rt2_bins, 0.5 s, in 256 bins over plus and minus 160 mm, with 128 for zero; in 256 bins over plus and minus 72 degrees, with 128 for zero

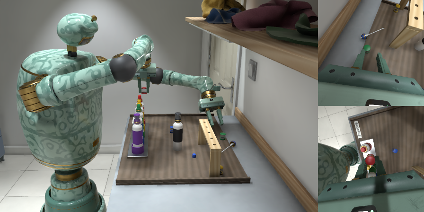R 337 149 210, -6 19 -98, 96 27 0, 24. L 670 167 72, 34 -64 -69, -91 -40 -9, 34. Base. Camera 715 -1080 570, -23 92 -32, 97 24 0

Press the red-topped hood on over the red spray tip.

0 109 142 129 128 128 127 255 138 123 112 121 133 136 176 128 128 128
